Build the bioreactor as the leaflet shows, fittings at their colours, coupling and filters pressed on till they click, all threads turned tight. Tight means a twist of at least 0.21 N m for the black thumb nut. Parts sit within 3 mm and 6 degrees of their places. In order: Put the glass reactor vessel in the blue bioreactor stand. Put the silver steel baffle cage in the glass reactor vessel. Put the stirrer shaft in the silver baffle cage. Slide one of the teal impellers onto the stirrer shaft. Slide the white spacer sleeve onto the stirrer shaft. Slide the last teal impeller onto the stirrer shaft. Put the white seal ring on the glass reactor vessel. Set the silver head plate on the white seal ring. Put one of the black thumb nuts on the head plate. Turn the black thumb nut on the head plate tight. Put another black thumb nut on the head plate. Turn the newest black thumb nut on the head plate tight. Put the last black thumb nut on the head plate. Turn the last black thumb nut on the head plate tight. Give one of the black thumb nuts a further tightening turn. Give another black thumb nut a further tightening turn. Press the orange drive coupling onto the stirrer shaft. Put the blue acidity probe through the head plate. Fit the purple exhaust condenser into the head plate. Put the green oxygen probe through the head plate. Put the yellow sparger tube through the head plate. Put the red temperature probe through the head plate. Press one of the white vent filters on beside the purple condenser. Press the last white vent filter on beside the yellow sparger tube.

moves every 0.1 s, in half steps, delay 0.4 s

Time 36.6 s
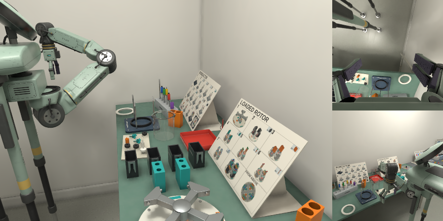C521 R351574583500600500472500596120e429552560

hold
E491499
E468498
E435495
E401493
E374490
E360489
E360489
E374491
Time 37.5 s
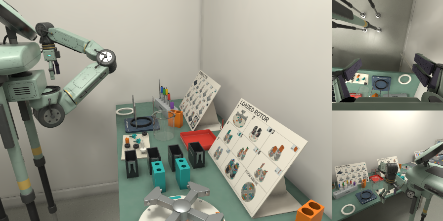C521 R351574583500600500472500596120e429552560

E400493
E435495
hold
hold
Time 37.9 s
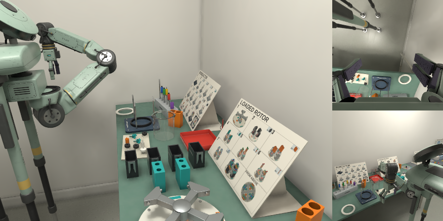C521 R351574583500600500472500596120e429552560

hold
hold
hold
hold
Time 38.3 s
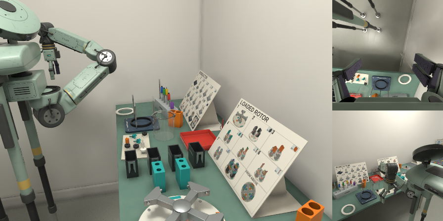C521 R351574583500600500472500596120e429552560

hold
E513501
E540503
E574505
E606507
E626508
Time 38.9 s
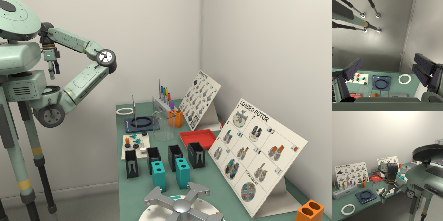C521 R351574583500600500472500596120e429552560

E629508
E616507
E588506
E553503
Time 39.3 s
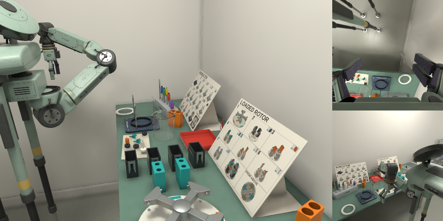C521 R351574583500600500472500596120e429552560

hold
hold
hold
hold
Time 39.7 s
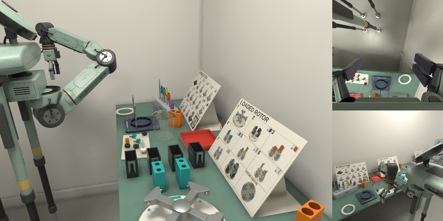C521 R351574583500600500472500596120e429552560

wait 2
R526506493500500500460
R554514484500500500460
R587522478500500500460e569528436
R607526472500500500460e582520396
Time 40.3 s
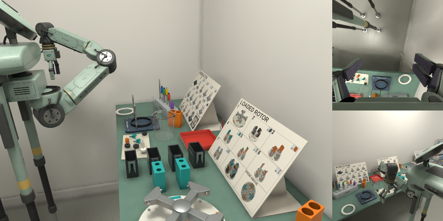C521 R351574583500600500472500596120e429552560

R621528468500500500460e582518369
R624530465500500500460e570512347
R623530467500500500460e554514344
R621530468501500498461e533508342
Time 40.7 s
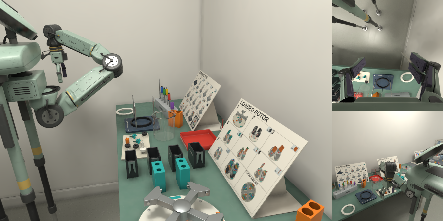C521 R364577579500600500472500596102e437556553

R620530470e519510349
R620528470e505512362
R622530469e490504366
R621530468e482504378
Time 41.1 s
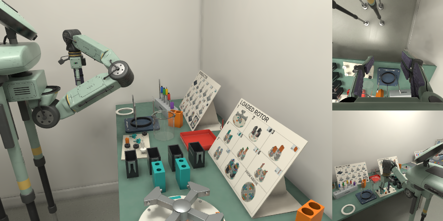C521 R390584572499600501472499596065e452560523

R623530467501500498500e477506393
R621528468e478512413
R622528469e475506428
R622528469501500498500e484516446
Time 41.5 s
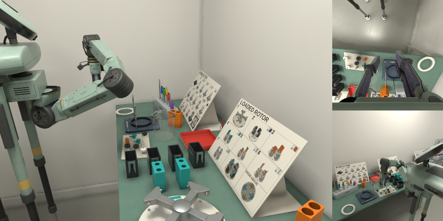C521 R415590566499600501472498596040e454562493

R624530470e483508454
R621530470e485506466
R622530469501500498500e494514479
R624530470
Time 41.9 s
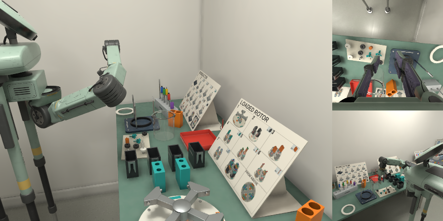C521 R441596558499600502472498596040e449564474

R623532471e502508496
R624532470501500498500e501498503
R619526471e508506511
R615526474e515518519
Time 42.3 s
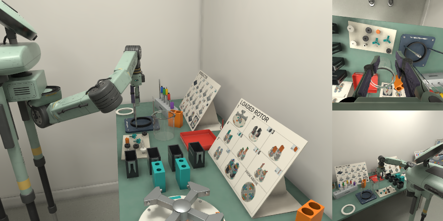C521 R466602551498600503472497596040e447567466

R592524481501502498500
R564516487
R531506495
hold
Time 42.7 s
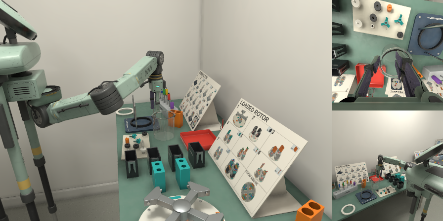C521 R491609545498600503472496596040e448569466

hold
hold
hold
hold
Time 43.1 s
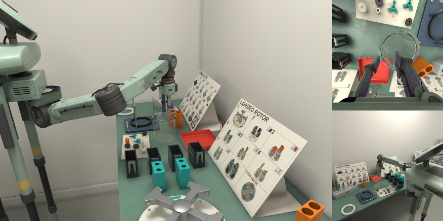C521 R503612541498600504473496596040e450572469

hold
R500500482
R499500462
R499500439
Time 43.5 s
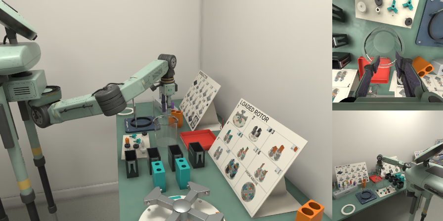C521 R503612542499600504473496596040e450572470

R499500428500498500500
R500500436
R499500457
R499500479
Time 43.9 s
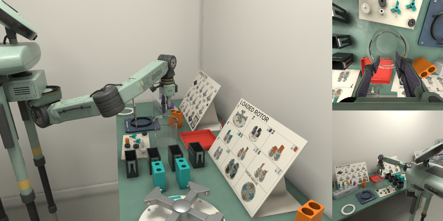C521 R502612537499600504473496596040e449572467

hold
hold
hold
hold
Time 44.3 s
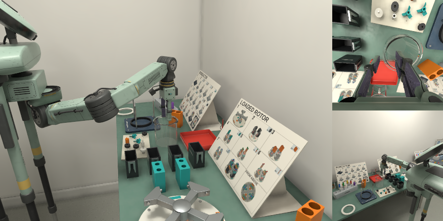C521 R502612525499600504472496596040e445573458

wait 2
R505522498
R509544495
R509560495
R504560497
R500552500
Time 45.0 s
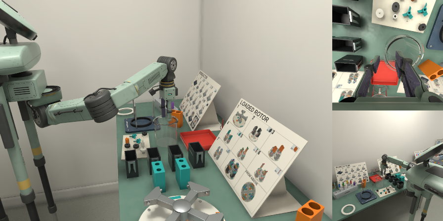C521 R502612525499600504472496596040e444573458

R500542500
R500524500
hold
hold
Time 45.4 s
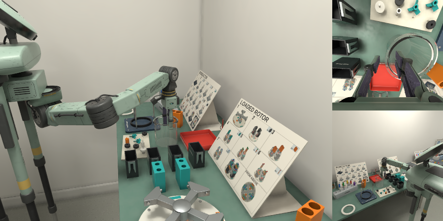C521 R504624524499600504472496596040e445579457

R500498500502500501460
hold
R500500500500500500500
hold
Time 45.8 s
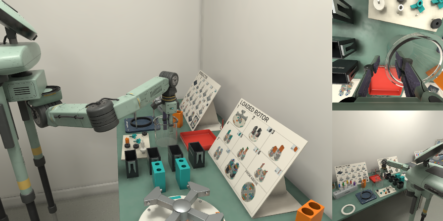C521 R504628524499600504472496596040e445582456

hold
hold
hold
hold
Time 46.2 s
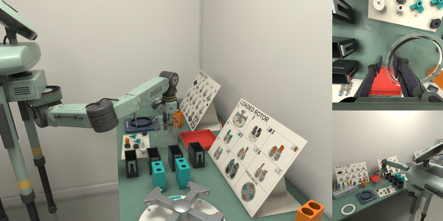C521 R504628524499600504472496596023e445582456

hold
hold
hold
hold
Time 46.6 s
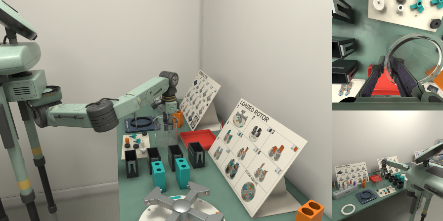C521 R504628524499600504472496596012e445582456

R499476502
R496448507
R489412523
R482392536
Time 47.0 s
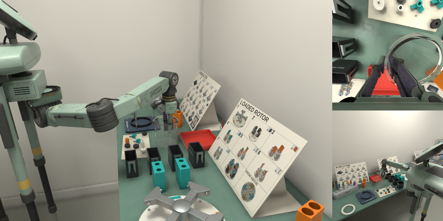C521 R504628524499600504472496596012e445582456

R475384550
R471396559
R465412572
R459424584
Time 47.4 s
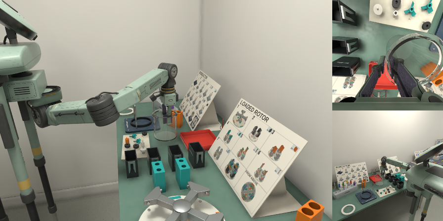C521 R502616527499600503472497596012e445577458

R453436595
R452446599
R450450602
R447454603
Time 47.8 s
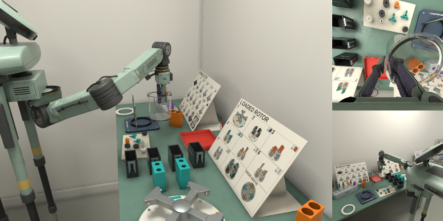C521 R496596541499600503472497596012e447565468

R448462601e501470574
R451474596e499474571
R461484579503502499500
R475492550
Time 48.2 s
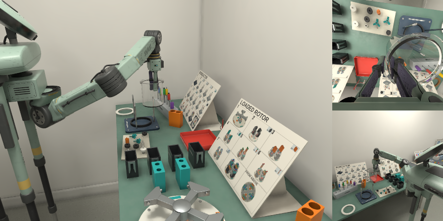C521 R485585562499600503472497596012e449557482

R488494525
hold
hold
hold
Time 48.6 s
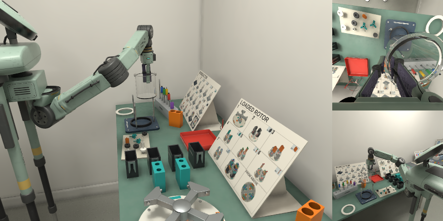C521 R476580580499600503473497596012e449552497

R500498500504500502500
hold
hold
hold
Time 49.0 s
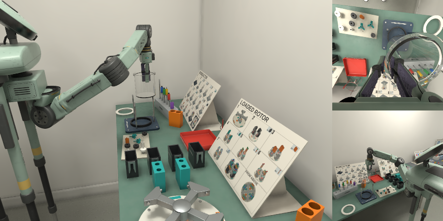C521 R475580582499600503473497596012e449551500

R473494505
R449498508
R446522509
R461554507504500502500
R483592503
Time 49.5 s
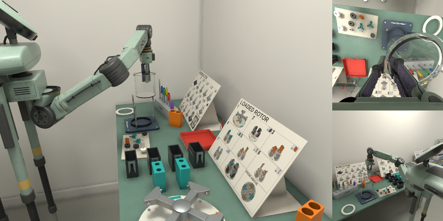C521 R475580582499600504473496596012e450552500

R493616501
R498624499
R500620500e520550483
R500594500
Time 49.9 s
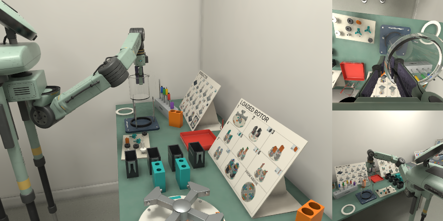C521 R466586584500600504473496596012e450553497

R498564499
R498534499
R501518498
R501510498
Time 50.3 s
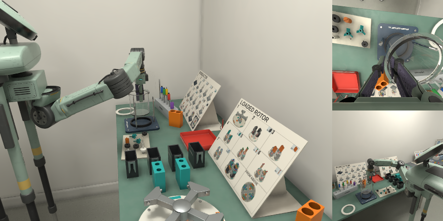C521 R465611584499600504473495596012e455564493

R500508500
R500504500
hold
hold
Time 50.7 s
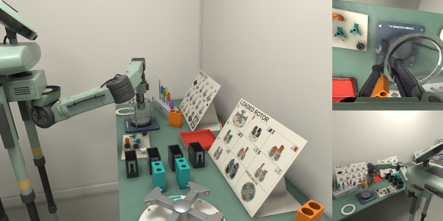C521 R465622584499600504473495596012e456568492

hold
R498506504
R498512504
hold
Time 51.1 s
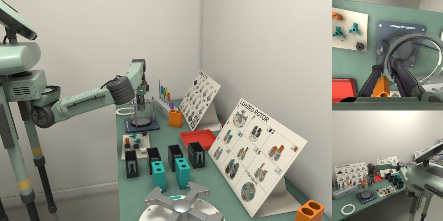C521 R465623584499600505473495596012e456569491

hold
hold
R497498501
R497502501500498500516
hold
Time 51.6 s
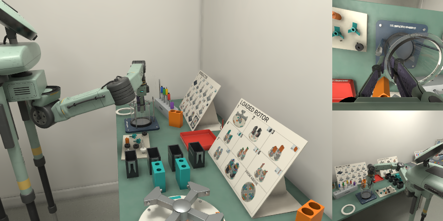C521 R465625584499600504473496596012e457570491

hold
R500500500
hold
hold
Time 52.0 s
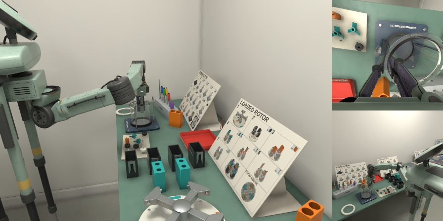C521 R465625584499600504473496596014e457570492

hold
hold
R500474500
R501446498
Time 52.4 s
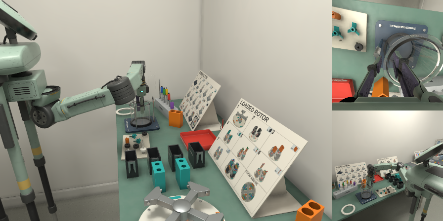C521 R465625584499600504472496596028e457570492

R501428494
R503434486
R511462463
R517500437500498500500
R525532412
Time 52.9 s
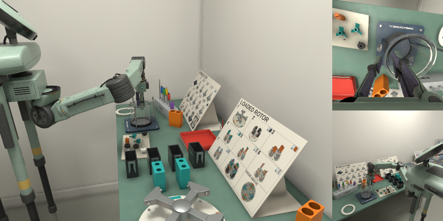C521 R465618584499600504472495596028e456567492

R528546402500498500500
R523542418499498502500
R515528447
R507516472
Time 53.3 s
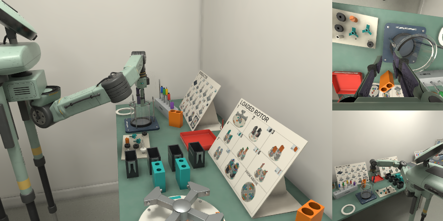C521 R468612574499600505471495596028e454565486

hold
hold
hold
B502502499
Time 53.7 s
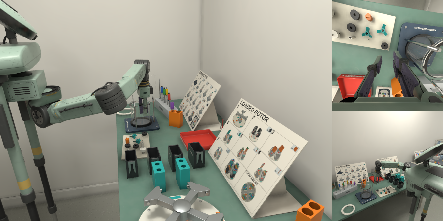C521 R472620559499600505471495595028e450571470

B510506498
B520513496
B531521493
B540527491
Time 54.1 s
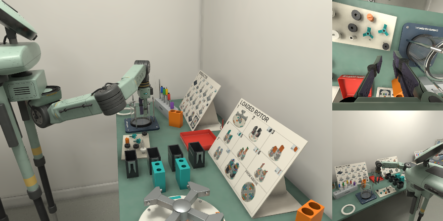C521 R472620559499600504471495595028e450571469

B548532489
B552535488
B555536488
B554536488
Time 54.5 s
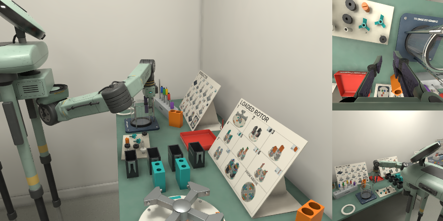C521 R480620565499600505472495596028e455571474

B552534488
B547531489
B540527491
B533522493
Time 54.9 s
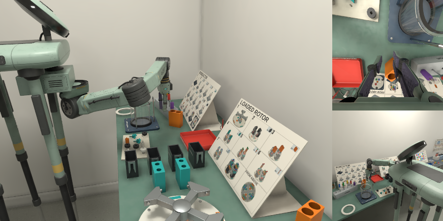C521 R500620580499600504475495597028e472571489

B523515495
B512508497
hold
hold
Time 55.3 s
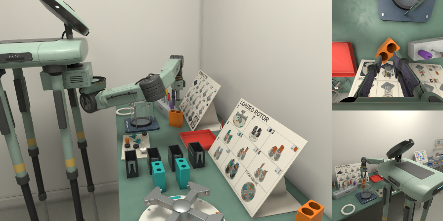C521 R518620591499600504478495598028e487571503

hold
hold
hold
hold
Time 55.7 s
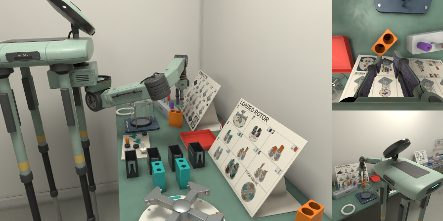C521 R522620594499600504479496598028e492571507

R508490479500504500500
R517478455500510500500
R532462429500516500500
R543452412498518499500
R550446404498520499500
